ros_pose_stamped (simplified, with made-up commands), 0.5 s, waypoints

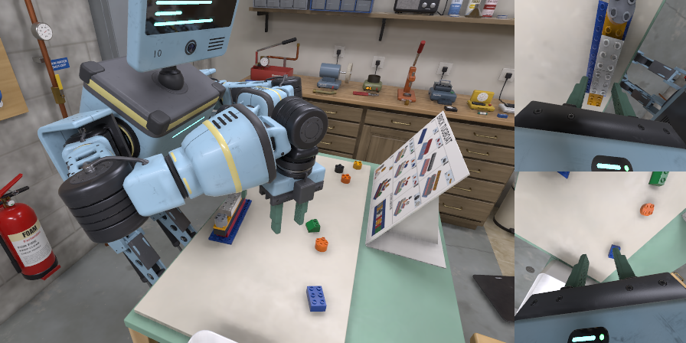R 550 -249 186, 0 0 -100, 62 78 -1, 44. L 352 -77 93, 0 0 -100, -99 -12 0, 44. Base. Camera 648 -690 571, -30 80 -52, 93 37 3
right_pose: {position: {x: 0.5496, y: -0.2495, z: 0.1860}, orientation: {x: -0.330, y: -0.944, z: 0.003, w: 0.000}}
right_gripper: {position: 0.0443}
left_pose: {position: {x: 0.3516, y: -0.0773, z: 0.0927}, orientation: {x: -0.748, y: 0.663, z: 0.001, w: 0.001}}
left_gripper: {position: 0.0438}
base: {forward: 0.0000, left: 0.0000, turn_left: 0.000}

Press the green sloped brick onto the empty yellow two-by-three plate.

right_pose: {position: {x: 0.5528, y: -0.2297, z: 0.1744}, orientation: {x: -0.277, y: -0.961, z: 0.002, w: 0.000}}
left_pose: {position: {x: 0.4049, y: -0.0171, z: 0.1206}, orientation: {x: -0.771, y: 0.637, z: 0.000, w: 0.002}}
base: {forward: 0.0000, left: -0.0001, turn_left: 0.000}
